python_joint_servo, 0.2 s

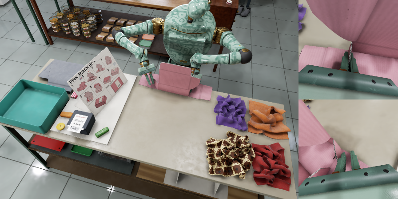R joints 112 62 -90 120 -121 55 13, 610 -175 841, 53 48 -70, 63 -78 -5, 15. L joints 124 32 -103 120 -153 93 61, 610 93 836, 66 -4 -75, -9 -100 -3, 3. Torso joints 111. Base. Camera 1585 67 1927, -60 -16 -78, -25 97 0
right.servo_j([1.948, 1.083, -1.569, 2.102, -2.109, 0.952, 0.223])
right.gripper.move(0.015)
left.servo_j([2.170, 0.554, -1.792, 2.090, -2.672, 1.620, 1.070])
left.gripper.move(0.003)
torso.move(0.111)
base.move(0.000, 0.000, 0.000)

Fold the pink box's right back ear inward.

right.servo_j([1.968, 1.017, -1.544, 2.152, -2.245, 1.145, 0.574])
left.servo_j([2.167, 0.532, -1.835, 2.097, -2.739, 1.640, 1.097])
left.gripper.move(0.000)
torso.move(0.110)
